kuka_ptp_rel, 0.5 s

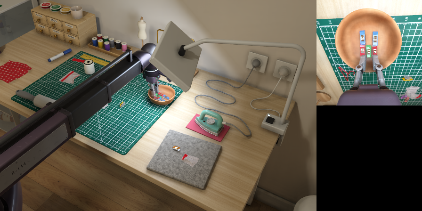R joints -42 162 162 -6 -89 -94, 660 528 27, 9 -7 -99, -69 -72 -1, 14. Torso joints 471. Camera 407 -594 943, 18 74 -65, 97 -23 0

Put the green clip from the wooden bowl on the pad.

PTP_REL {A1 0.40, A2 -0.2, A3 -0.2, A4 0.95, A5 0.26, A6 -0.33}
GRIP(0.0)
SET_torso({t1 1.1})
